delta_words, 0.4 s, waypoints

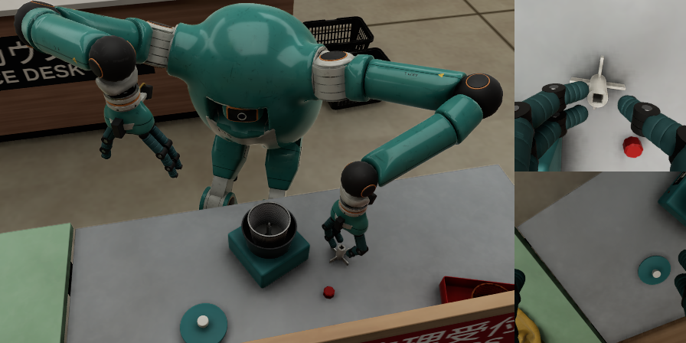R -230 666 632, 0 100 0, 96 0 -27, 126, tips 0 -75 146, 12 74 147, -12 74 147. L 202 929 605, 0 100 -1, 65 0 -76, 25, tips 0 24 145, 12 -18 146, -12 -18 146. Base. Camera 1696, 0 74 67, 100 0 0

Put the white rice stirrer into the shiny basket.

R right 0 L down 10 tipaway 0 close 13t500492500i500506500m500506500 B500500500
